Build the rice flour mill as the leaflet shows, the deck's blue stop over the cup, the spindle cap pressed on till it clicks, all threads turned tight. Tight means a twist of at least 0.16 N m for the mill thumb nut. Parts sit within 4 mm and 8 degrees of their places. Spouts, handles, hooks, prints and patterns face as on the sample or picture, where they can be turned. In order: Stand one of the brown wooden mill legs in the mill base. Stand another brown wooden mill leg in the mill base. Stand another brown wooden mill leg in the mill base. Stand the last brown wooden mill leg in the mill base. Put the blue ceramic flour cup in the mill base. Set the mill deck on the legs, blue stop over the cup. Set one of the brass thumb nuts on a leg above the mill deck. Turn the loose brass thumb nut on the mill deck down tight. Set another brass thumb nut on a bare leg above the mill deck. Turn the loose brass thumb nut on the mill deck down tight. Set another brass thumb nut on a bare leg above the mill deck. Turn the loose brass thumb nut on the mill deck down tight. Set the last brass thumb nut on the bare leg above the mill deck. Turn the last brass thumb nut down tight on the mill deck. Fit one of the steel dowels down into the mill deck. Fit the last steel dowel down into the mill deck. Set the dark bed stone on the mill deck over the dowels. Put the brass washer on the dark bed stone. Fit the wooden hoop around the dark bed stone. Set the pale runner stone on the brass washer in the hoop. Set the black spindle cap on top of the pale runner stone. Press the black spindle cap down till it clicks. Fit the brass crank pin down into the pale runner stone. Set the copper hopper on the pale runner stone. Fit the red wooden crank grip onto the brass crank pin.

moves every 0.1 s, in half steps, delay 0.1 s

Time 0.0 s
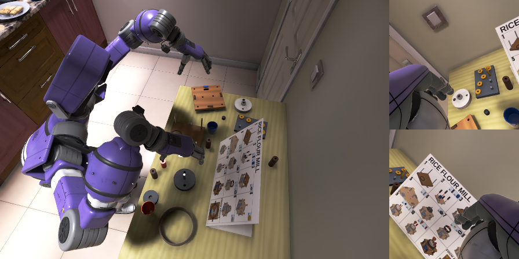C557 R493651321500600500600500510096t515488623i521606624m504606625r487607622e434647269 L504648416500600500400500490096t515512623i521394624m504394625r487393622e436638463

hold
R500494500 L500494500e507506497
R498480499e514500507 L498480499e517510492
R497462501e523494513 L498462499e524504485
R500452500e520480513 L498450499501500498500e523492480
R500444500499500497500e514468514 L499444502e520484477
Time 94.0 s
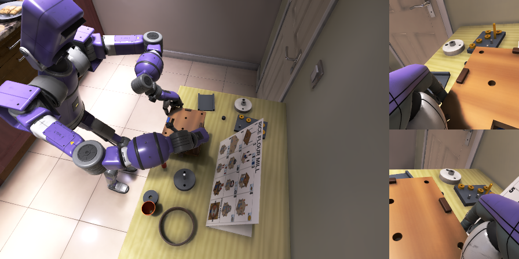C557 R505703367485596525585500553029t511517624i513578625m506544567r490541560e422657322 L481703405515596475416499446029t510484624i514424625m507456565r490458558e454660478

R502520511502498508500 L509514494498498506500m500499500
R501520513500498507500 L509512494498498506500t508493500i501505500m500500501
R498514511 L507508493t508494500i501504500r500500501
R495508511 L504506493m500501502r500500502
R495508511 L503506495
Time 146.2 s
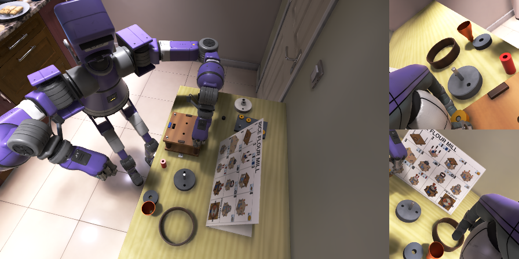C557 R433658311500600500598500482028t515517624i515576625m506544574r490540566e341640316 L508705366500600501524499597005t526466624i515436624m507455563r490457556e520657462

hold
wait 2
L499500497t493472488i505527489
Lt498496499i501505499
Lt500501500i500499500
Lt498501500i500498500
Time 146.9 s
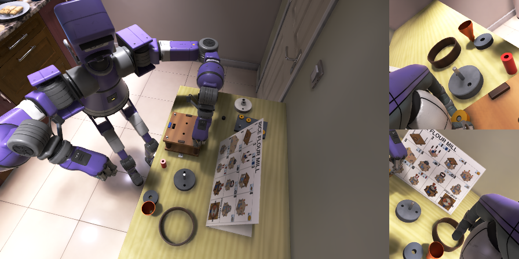C557 R433658311500600500598500482028t515517624i515576625m506544574r490540566e341640316 L508705365500600501523499597008t528468624i515435625m507455563r490457556e520657462

Lt498501500i500498500
Lt498502500i500498500
Lt495510500i500492500m500501503r500501503
Lt490515500i500490501m500501506r500502506
Lt488514500i500493501m500500506r500503507
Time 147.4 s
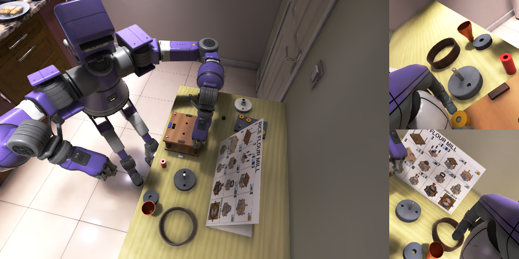C557 R433658311500600500598500482028t515517624i515576625m506544574r490540566e341640316 L508705365500600501524499597021t522477624i515426625m507456566r490458559e520657462

Lt493505500i500499500m500500506r500501505
L497500501t498499500i500502500m500500505r500500504
L493500500500502500500m499501504
L491500499t500498500
L494500498500502500500m500500501
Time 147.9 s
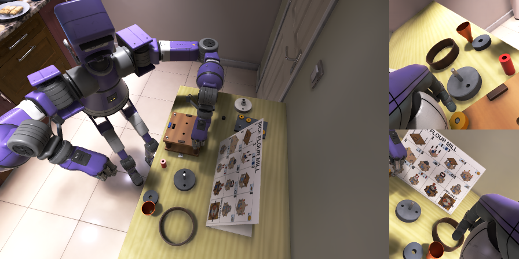C557 R433658311500600500598500482028t515517624i515576625m506544574r490540566e341640316 L507705365500600501525499597025t515481624i515425625m506457574r490459565e520657462

hold
L500498500
hold
hold
hold
L502488501
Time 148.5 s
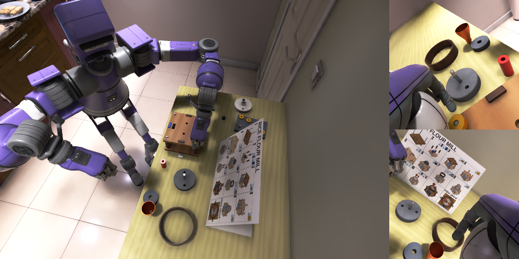C557 R433658311500600500598500482028t515517624i515576625m506544574r490540566e341640316 L506705365500600501525499597025t515481624i515425625m506457574r490459566e520657462

L503474502500498500500
L513466506500490500500
L525464512500480500500
L540472522500470500500
L555476529500464500500
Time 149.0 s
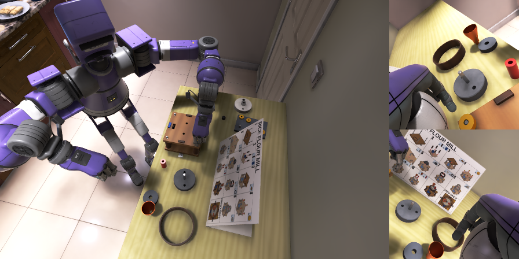C557 R433658311500600500598500482028t515517624i515576625m506544574r490540566e341640316 L509699367500600501518499598025t515481624i515425625m506457574r490459566e520655464

L560478533500462500500
L560480533501464498500
L560486533501462498500
L564490533500462500500
L564494533498462499500
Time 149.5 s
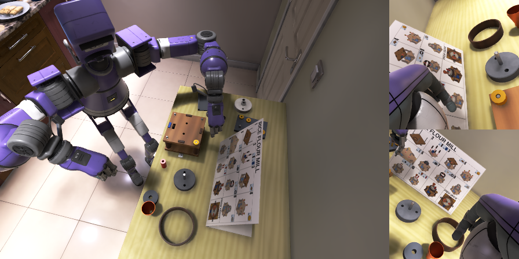C557 R433658311500600500598500482028t515517624i515576625m506544574r490540566e341640316 L524693375500600501484499599025t515481624i515425625m506457574r490459566e518653473

L562498534500462500500e493492522
L562500534501464498500e493492522
L564498533501462498500
L563500532500462500500
L562500534500462500500
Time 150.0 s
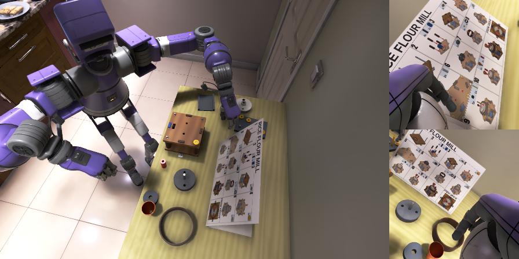C557 R433658311500600500598500482028t515517624i515576625m506544574r490540566e341640316 L543692385500600501448499586025t515481624i515425625m506457574r490459566e516652479

L565500536501462498500
L562500534501464498500
L563502532500462500500
L563508532500462500500
L558520532499462497500
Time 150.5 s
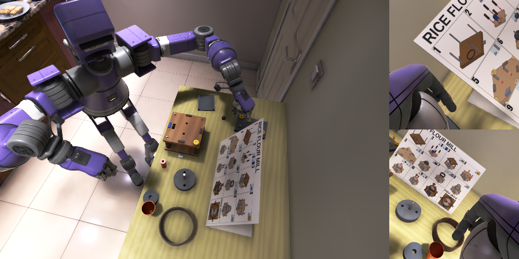C557 R433658311500600500598500482028t515517624i515576625m506544574r490540566e341640316 L560693394499600500422499563025t515481624i515426625m506457574r490459566e516653479

L555532529501462498500
L550542526501464498500
L548548525501462498500e506506484
L545548526501462498500e504504486
L544546524498464499500
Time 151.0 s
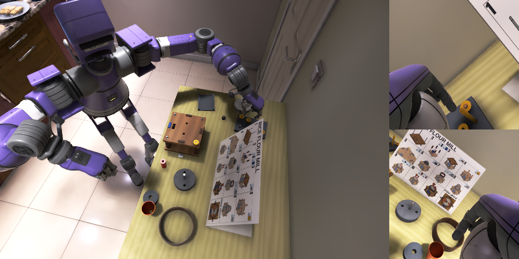C557 R433658311500600500598500482028t515517624i515576625m506544574r490540566e341640316 L574703401500600501405500532025t515481624i515426625m506457574r490459566e517654476

L540542522498468499500
L534534518501474498500
L523526513501480498500
L516518508501486498500
L508508506500492500500
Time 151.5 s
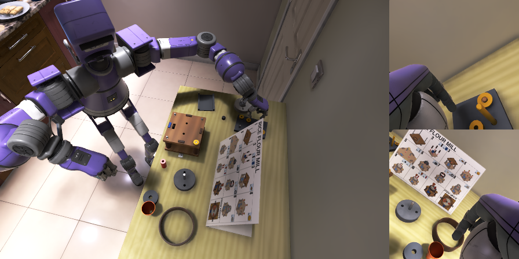C557 R433658311500600500598500482028t515517624i515576625m506544574r490540566e341640316 L583712406500600500400500508025t515481624i515426625m506457574r490459566e518657472

hold
L500500500
hold
hold
L501508496
L501520491
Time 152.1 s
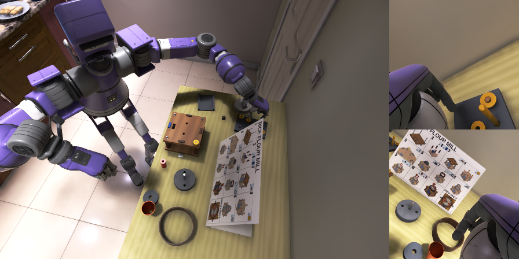C557 R433658311500600500598500482028t515517624i515576625m506544574r490540566e341640316 L583713406500600500400500506025t515481624i515426625m506457574r490459566e518657472

L502534487
L502544487
L501544491
L499540497
L498528499
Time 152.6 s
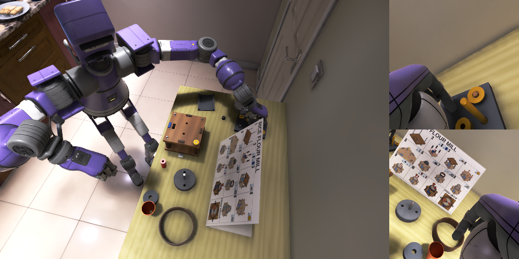C557 R433658311500600500598500482028t515517624i515576625m506544574r490540566e341640316 L584723403500600500400500506025t515481624i515426625m506457574r490459566e519661468

L500518500
hold
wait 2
L499500502t500496500i500505500
L499500502499498502500
Lt500496500i500505500
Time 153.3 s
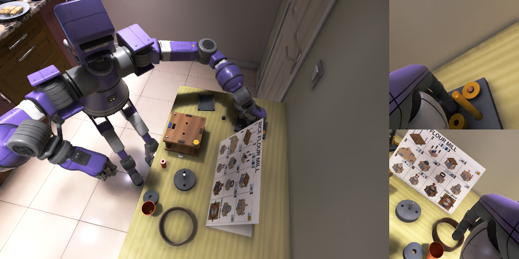C557 R433658311500600500598500482028t515517624i515576625m506544574r490540566e341640316 L584726404500600500400500506022t515479624i515428626m506457574r490459566e519662468

Lt500496500i500506500
L500502500i500506500
Lt499497500i500507499
Lt500497500i501507499
L499502502500500500500t500496500i501507500
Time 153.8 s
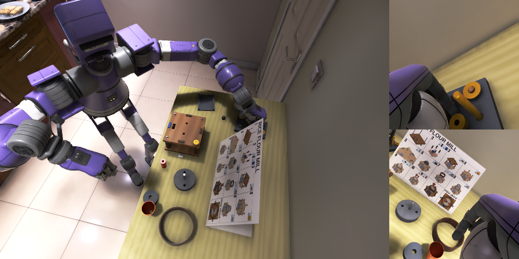C557 R433658311500600500598500482028t515517624i515576625m506544574r490540566e341640316 L584725404500600500400500505014t515474624i515434626m506457574r490459566e519662468

Lt500496500i500503500
Lt500498499i500504498
Lt500493498i501509497m500500498r500500498
L500502500t501488497i502513496m500500497r500500497
Lt501490498i502510497m500500497r500500497
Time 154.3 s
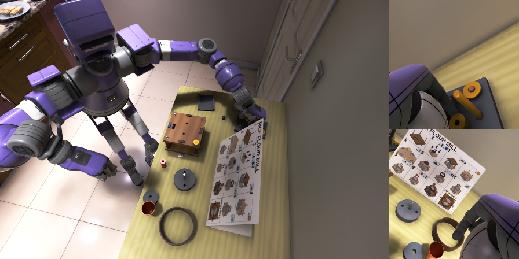C557 R433658311500600500598500482028t515517624i515576625m506544574r490540566e341640316 L584726404500600500400500505011t515473624i515436625m506456574r490459565e519662468

Lt501492498i502508498m500500497r500500497
Lt500494498i501507498m500500497r500500497
Lt500495499i500506499m500500497r500500497
L500498500t500496499i500505499m500500497r500499497
L500488500t501496499m500500497
